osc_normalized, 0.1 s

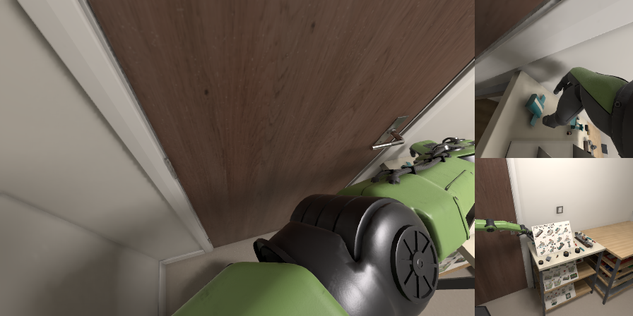R -7 -888 64, -32 -38 -86, 76 -65 0, 38, tips 15 10 125, 15 83 125, 6 44 74, -10 40 66. Base. Head -38 52. Camera 109 -46 635, 49 -38 -79, -61 -79 0

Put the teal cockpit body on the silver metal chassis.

[-0.001, -0.001, 0.054, 0.000, 0.000, 0.000, 0.21, 0.000, 0.000, 0.000, 0.000, 0.000, 0.000, 0.000, 0.000, 0.000, 0.000, 0.000, 0.000, 0.000, 0.000, 0.000, 0.000, 0.000]
